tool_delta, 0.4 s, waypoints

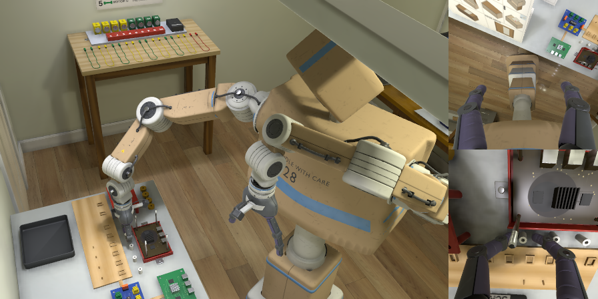R -277 1257 1075, 0 100 0, 41 0 -91, 29, tips 0 -24 146, 0 22 146. L 120 862 752, 0 100 0, -75 0 67, 126, tips 0 75 146, 0 -74 147. Base. Camera 2095, 3 62 78, 100 -5 0

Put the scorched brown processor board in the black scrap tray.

R500500490500500500502t500499500i500502500 L500500500500500500500 B500500500
